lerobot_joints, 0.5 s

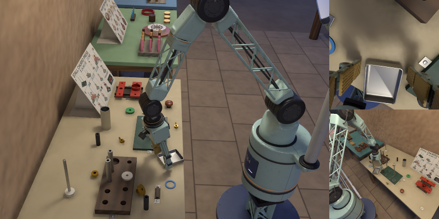R joints 2 37 122 -6 33 -10, 596 -37 33, -20 -5 -98, 23 -97 0, 109. Torso joints 26. Base. Camera 932 1166 1185, -22 -79 -57, -97 24 4
{"j1.pos": 1.8, "j2.pos": 36.8, "j3.pos": 122.3, "j4.pos": -5.9, "j5.pos": 32.7, "j6.pos": -9.9, "grip.pos": 62, "t1.pos": 25.9, "forward.pos": 0.0, "left.pos": 0.0, "turn_left.pos": 0.0}

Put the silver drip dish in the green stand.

{"j1.pos": 1.8, "j2.pos": 36.8, "j3.pos": 122.3, "j4.pos": -5.9, "j5.pos": 32.6, "j6.pos": -9.9, "grip.pos": 36, "t1.pos": 25.9, "forward.pos": 0.1, "left.pos": 0.1, "turn_left.pos": 0.0}
